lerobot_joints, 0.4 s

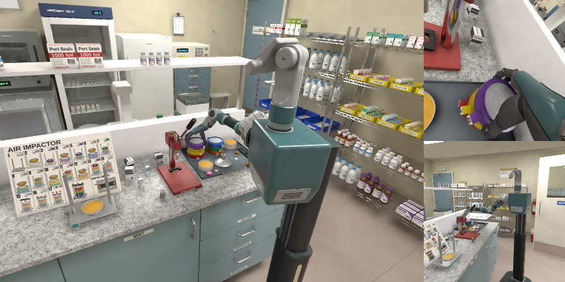R joints -38 48 67 72 76 -69 -41, 206 -719 90, -2 1 -100, 96 -29 -2, 96, tips 9 -2 124, 32 109 119, 3 116 116, -20 111 115, -31 122 87. Torso joints 838. Base. Camera 370 620 789, -17 -88 -45, -99 16 5
{"j1.pos": -37.6, "j2.pos": 47.8, "j3.pos": 66.7, "j4.pos": 72.5, "j5.pos": 75.7, "j6.pos": -69.0, "j7.pos": -40.6, "grip.pos": 100, "thumb_x.pos": 9.3, "thumb_y.pos": -1.5, "thumb_z.pos": 124.5, "index_x.pos": 31.5, "index_y.pos": 108.5, "index_z.pos": 118.9, "middle_x.pos": 3.4, "middle_y.pos": 115.8, "middle_z.pos": 116.3, "ring_x.pos": -20.1, "ring_y.pos": 111.4, "ring_z.pos": 115.4, "little_x.pos": -31.3, "little_y.pos": 121.7, "little_z.pos": 87.4, "t1.pos": 837.6, "forward.pos": 0.0, "left.pos": 0.0, "turn_left.pos": 0.0}

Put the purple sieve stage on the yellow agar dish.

{"j1.pos": -45.0, "j2.pos": 38.6, "j3.pos": 71.5, "j4.pos": 94.8, "j5.pos": 76.3, "j6.pos": -73.8, "j7.pos": -34.0, "grip.pos": 87, "thumb_x.pos": 8.1, "thumb_y.pos": 8.9, "thumb_z.pos": 125.8, "index_x.pos": 31.1, "index_y.pos": 106.1, "index_z.pos": 119.4, "middle_x.pos": 3.8, "middle_y.pos": 111.0, "middle_z.pos": 117.4, "ring_x.pos": -20.3, "ring_y.pos": 106.4, "ring_z.pos": 116.7, "little_x.pos": -29.5, "little_y.pos": 122.0, "little_z.pos": 87.0, "t1.pos": 837.8, "forward.pos": 0.0, "left.pos": 0.0, "turn_left.pos": 0.0}
